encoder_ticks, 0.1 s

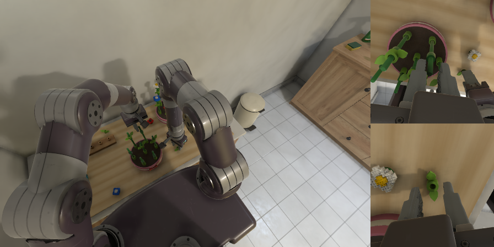R joints 0 39 45 100 1 -4 66, 340 -191 53, 0 0 -100, -92 -39 0, 32. L joints -32 36 25 78 0 40 34, 447 -55 215, 1 0 -100, 2 -100 1, 20. Torso joints 821. Base. Camera 2 -37 882, 45 -27 -85, -51 -86 0
2051,2492,2559,3184,2063,2008,2794,32,1680,2454,2331,2940,2046,2506,2432,20,821,0,0,2048

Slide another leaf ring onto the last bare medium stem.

2051,2492,2558,3183,2063,2009,2794,32,1701,2419,2311,2945,2045,2544,2464,20,821,0,0,2048
